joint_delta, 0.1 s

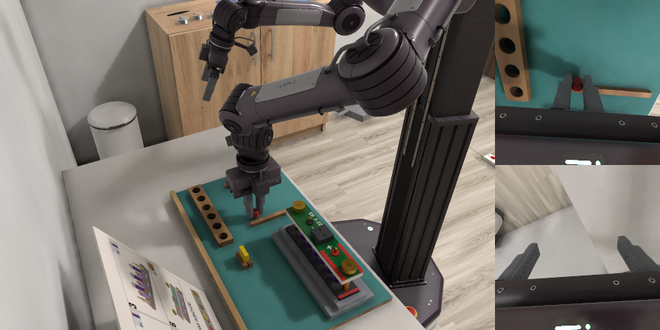R joints -2 9 -6 106 -34 -79 43, 499 -181 153, 37 0 -93, 0 100 0, 110. L joints 55 44 -94 87 -59 -23 -124, 415 219 39, 0 0 -100, -94 -33 0, 15. Torso joints 872. Base. Camera 487 922 717, -7 -79 -61, -99 11 -3

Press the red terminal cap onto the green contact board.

R500500500501500500500500 L522537518563454501538485 B500500500
